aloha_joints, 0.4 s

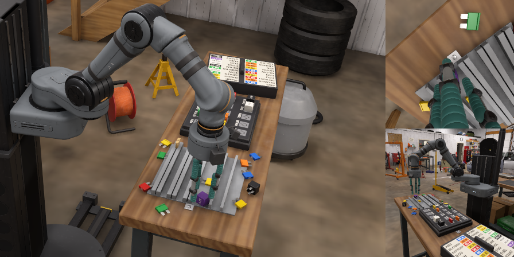R joints 35 -9 29 98 -16 62 52, 529 -254 52, 1 0 -100, -100 8 0, 44. Torso joints 732. Base. Camera 499 -1274 927, -1 83 -55, 99 8 11
[0.616, -0.166, 0.506, 1.709, -0.286, 1.081, 0.905, 0.34, 0.732, 0.000, 0.000, 0.000]

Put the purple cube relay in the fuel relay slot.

[0.655, -0.218, 0.537, 1.731, -0.266, 1.017, 0.928, 0.34, 0.732, 0.000, 0.000, 0.000]
